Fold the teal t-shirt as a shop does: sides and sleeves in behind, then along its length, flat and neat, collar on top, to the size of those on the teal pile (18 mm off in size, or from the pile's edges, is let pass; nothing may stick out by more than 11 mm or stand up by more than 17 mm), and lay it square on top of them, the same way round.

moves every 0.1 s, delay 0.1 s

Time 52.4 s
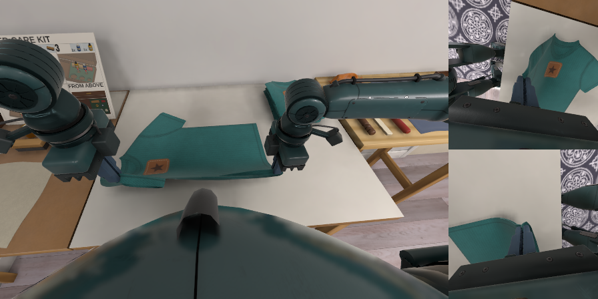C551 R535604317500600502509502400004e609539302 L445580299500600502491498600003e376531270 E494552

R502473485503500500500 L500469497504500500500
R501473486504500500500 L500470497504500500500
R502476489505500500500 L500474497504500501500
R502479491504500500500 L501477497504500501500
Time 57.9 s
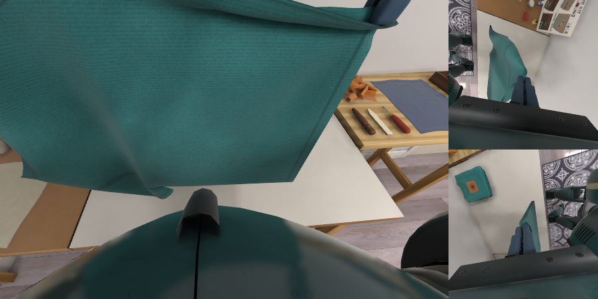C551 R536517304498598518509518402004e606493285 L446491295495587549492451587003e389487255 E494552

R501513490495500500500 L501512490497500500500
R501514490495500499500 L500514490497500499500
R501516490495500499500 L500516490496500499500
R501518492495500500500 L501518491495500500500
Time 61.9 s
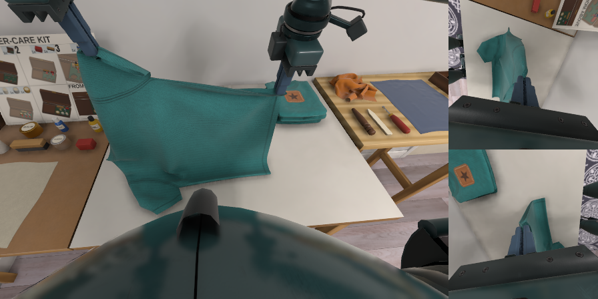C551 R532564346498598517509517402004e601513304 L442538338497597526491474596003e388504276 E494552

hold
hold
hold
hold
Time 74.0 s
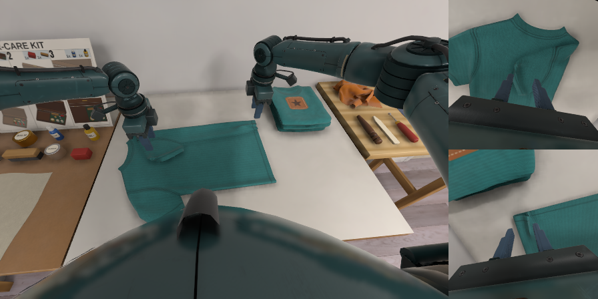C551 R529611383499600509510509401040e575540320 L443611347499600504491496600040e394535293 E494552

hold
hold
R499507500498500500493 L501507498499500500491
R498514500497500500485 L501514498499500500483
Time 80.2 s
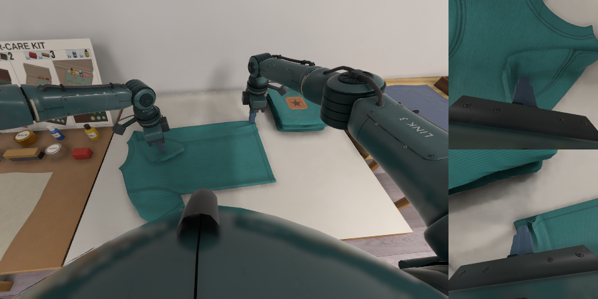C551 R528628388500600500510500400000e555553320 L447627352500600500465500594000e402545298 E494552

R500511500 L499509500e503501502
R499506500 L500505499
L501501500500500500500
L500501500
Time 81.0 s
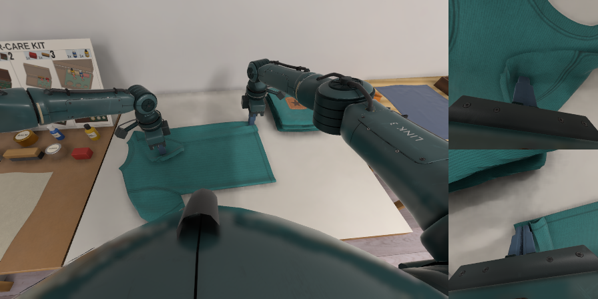C551 R527630387500600500510500400008e554555320 L447629351500600500465500594007e403545298 E494552

R502501495 L501501497
R501501495499501500509 L501501497499500500508
R501502496 L501501496
R501502496500500500507 L501501496500500500508
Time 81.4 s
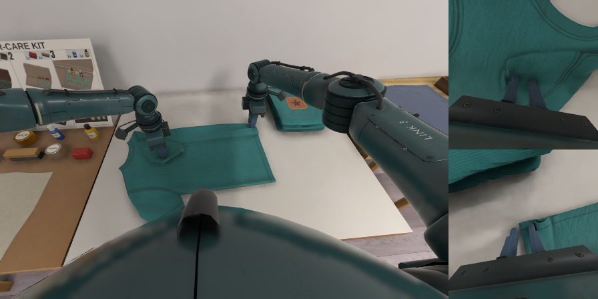C551 R528630386500600500509500400023e558554320 L448629350500600500465500594021e403545298 E494552

R501501495 L501501496
R501501495500500500507e509495501 L501501496500500500507
R501501495 L501501496
R501501495500500500508 L501502496500500500508
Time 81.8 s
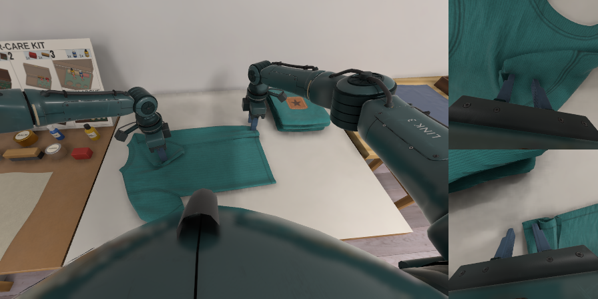C551 R528630384500600500509500400037e562552320 L448629348500600500465500594035e402544298 E494552

R501501496 L501501496
R501501496500500500507 L501501496499499500507
R501501496 L501502496
R501501496500500500508 L502502496500500500508
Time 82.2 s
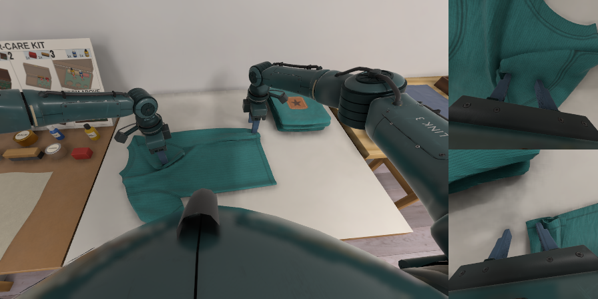C551 R528630382500600500509500400052e565552320 L449629347500600500465500594050e401544297 E494552

R501501496 L502501495
R501501496500500500507 L501501495500500500508
R501501495 L501502496
R501501496 L501502497
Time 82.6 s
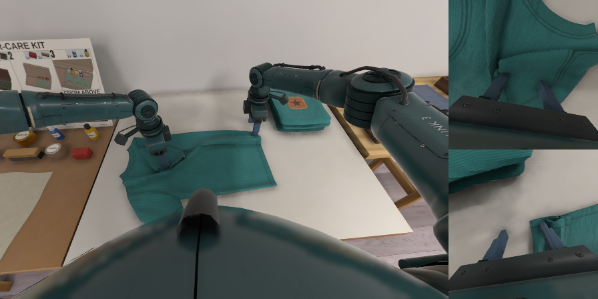C551 R529630381500600500509500400067e566551320 L449629345500600500465500594065e401544297 E494552

R501501498 L501501498
R501500499 L500500498
R501493498 L500493498
R501485496 L500486497500501500497
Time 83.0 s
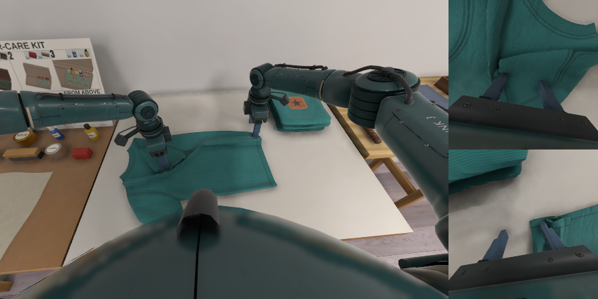C551 R529629379500600500509500400067e569550320 L449628344500600500465500594065e400543296 E494552

R501481491 L499482492500504500500
R502482485500500500497 L496482488500507500500
R502483483 L495482486500508500500
R502483483e518485497 L496482486500508500500e488486493
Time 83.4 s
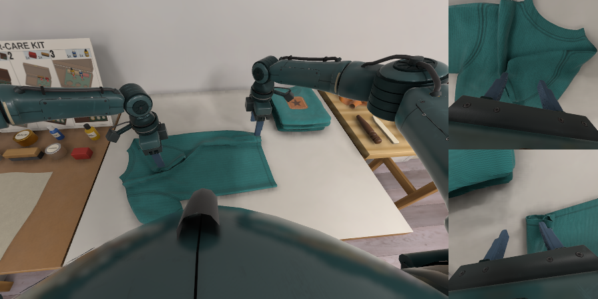C551 R529622375500600500510500400064e575546319 L448621340500600500472500596062e397540294 E494552

R502483483 L496483485500509500500
R503483483500500500496 L495483485500509500497
R503483483 L495483486499508500500
R502484484 L496485487499508500500
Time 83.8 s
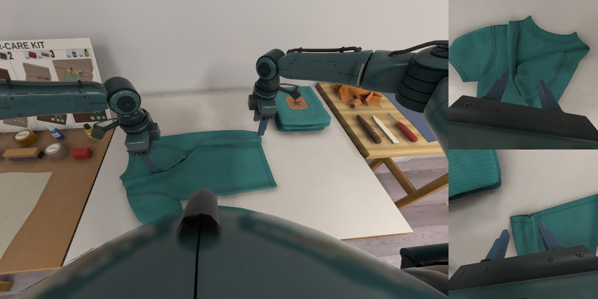C551 R531614366500600501510501400060e585539317 L446612333500600500486500599059e390534289 E494552

R501490490499500500500 L498491491
hold
L500500500500500500500
L500500501
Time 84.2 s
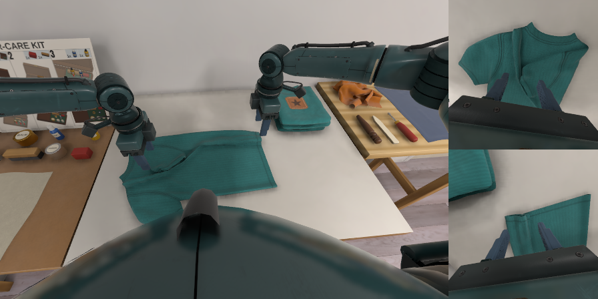C551 R531611364500600500509500400060e586538316 L446610331500600500490500600059e389533287 E494552

hold
hold
R499506500501500500500 L494506495
R498511500 L487512491500500500496
R496513500502500500500 L483515489
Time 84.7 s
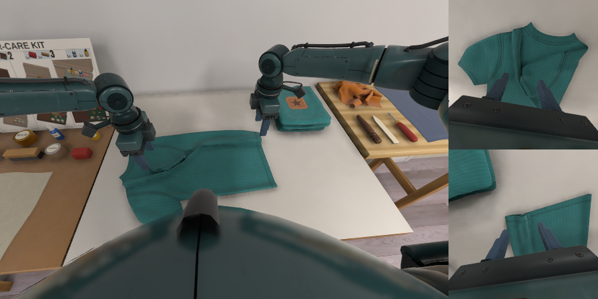C551 R531613364500600501510501400060e586539316 L444611329500600500490500600058e387534285 E494552

R496513500502500500497 L484515489500500500497
R497513500502500500500 L485514489
R497513500502500500500 L485514489
R497513500502500501500e496503502 L484514489
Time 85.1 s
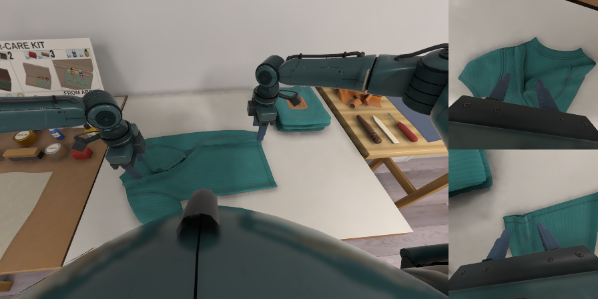C551 R529618364500600504509503401057e585542317 L437618325500600500490500600052e382537280 E494552

R497512500 L485514490
R498510501501500500500 L491511494
R499510500 L497509498500500500497
R500510500 L500509500
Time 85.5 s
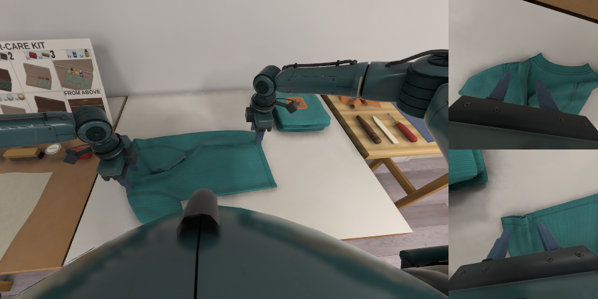C551 R528623364499600505510505401057e584543317 L432623322500600500490500600052e380539277 E494552

R501511500 L500510500
R500511500 L500510500
R500511500 L500510500e503501504
R500510500 L500509500
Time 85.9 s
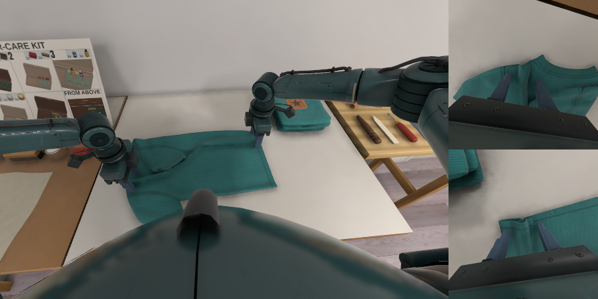C551 R528628364500600505510505401057e583546317 L432628321500600500490500600049e381540278 E494552

R500508500 L500507500
R500505500 L500505500
hold
hold
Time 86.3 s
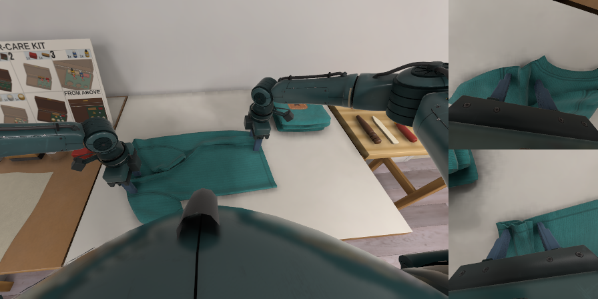C551 R528631364500600505510505401057e582547317 L432630322500600501490499600049e381541279 E494552

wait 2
R500502501500500500505 L500502501499500500504
R500502502500500500509 L500502501499500500507
R500502503 L500503502
R500502503500500500505 L500503502500500500503
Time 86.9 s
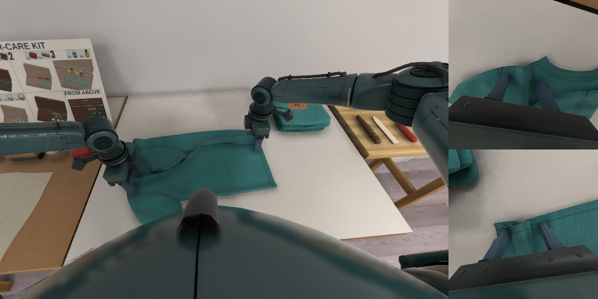C551 R528631365500600505510505401066e582547317 L432630322500600500490500600056e381541279 E494552

R500502503
R500502502499501500505 L499503501499500500503
R500502503 L499503502
R499502503500500500504 L499503502500500500503
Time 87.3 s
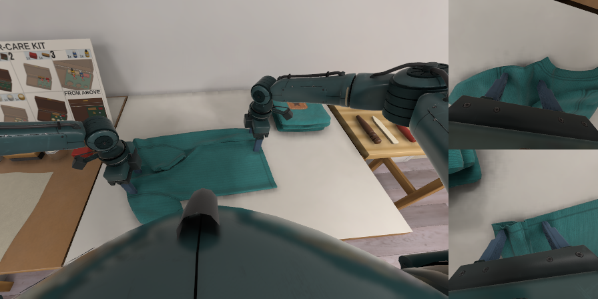C551 R528631366500600504509504401076e581548318 L432630323500600500490500600062e381541279 E494552

R499502503
R499502503500500500505 L499503501499500500503
R500502503 L499503502
R500502503500500500504 L499503502499500500503
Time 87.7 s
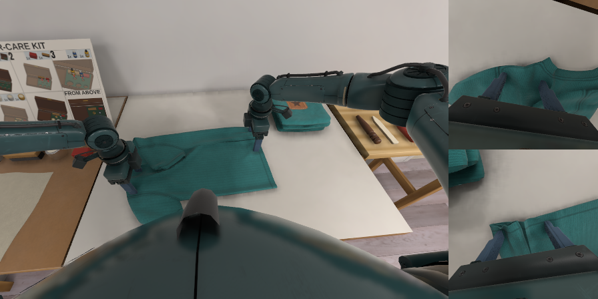C551 R528631367500600504509504401085e580548318 L432630324500600500490500600067e382541279 E494552

R499502503
R499502503500500500505 L500503501500500500503
R500502503 L500503502
R500502503500500500504 L499503502499500500503
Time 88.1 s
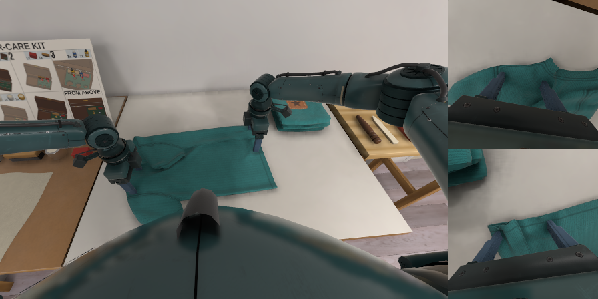C551 R528631368500600504509504401094e579548318 L432630324500600501490499600073e382541280 E494552

R500502503
R499502503 L499503501
R499502502500500500500
R500502501
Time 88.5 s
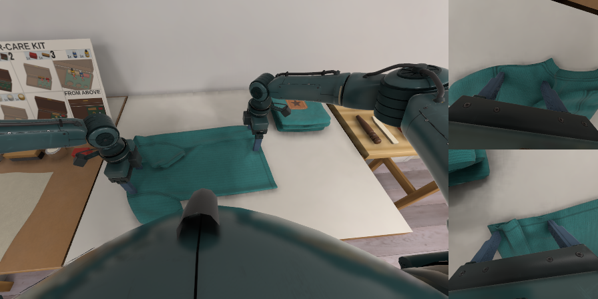C551 R527631369500600504509504401098e578549318 L432630325500600501490499600076e382541280 E494552

hold
hold
R500496500499500500500 L500498500
R500490500498500500500 L500492500
R500486501498500500500 L500489500
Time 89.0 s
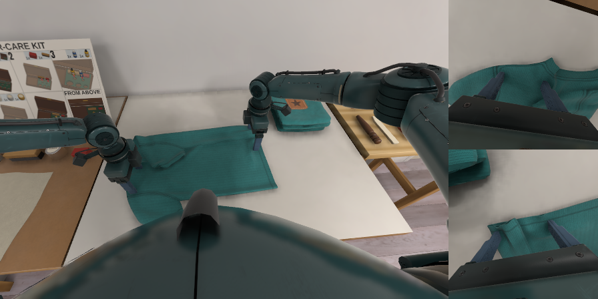C551 R527629369500600502509502400098e578548318 L432629325500600500490500600076e382541280 E494552

R500486499498500500491 L500487502500500500504
R501486494 L499488510501500500500
R503487488499500500483 L499490518501500500507
R504487486e514488496 L499490522502500500500
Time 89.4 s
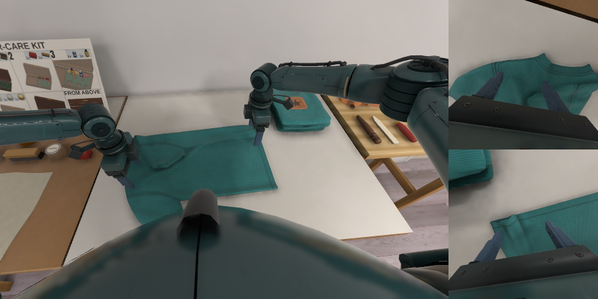C551 R528623366500600500509500400080e581545318 L431623329500600501490499600084e382539280 E494552

R503488485500500500490e512488497 L498491523
R503487485 L498497523
R503488485500500499489 L498504524501500500500e511501513
R503488486 L498508524
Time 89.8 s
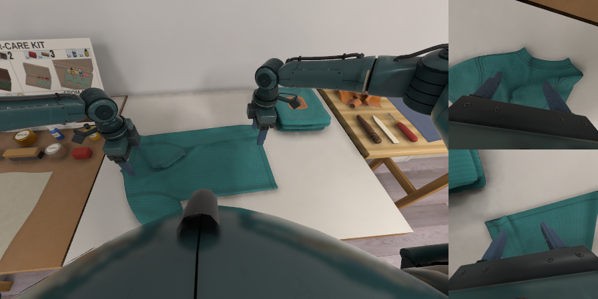C551 R529617360500600500509500400061e587540316 L430622339500600503490498600084e386538284 E494552

R503489486499500500497 L497508523
R502493488 L499508514
R502497490500500500497 L500509504
R502499490 L500510500
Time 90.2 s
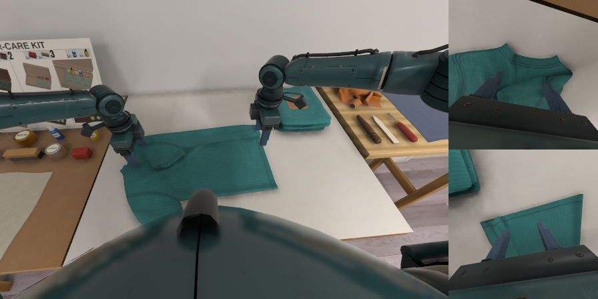C551 R530614355500600500509500400055e591538314 L430625345500600503490497599084e389541288 E494552

R502500489500500500497 L499511500
R502501488 L500510500
R502501487500500500497 L500508500
R503500486 L500504500
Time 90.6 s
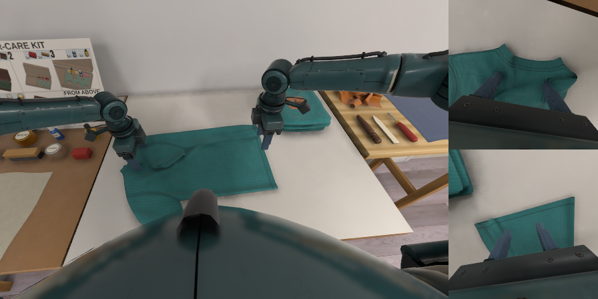C551 R531614349500600500509500400049e594538313 L430629345500600503490497599084e390543288 E494552

R503500485499500500496 L500502500500500500505
R503500484
R503500484500500500496e506495496 L500502501500500500504
R502500484e507496496
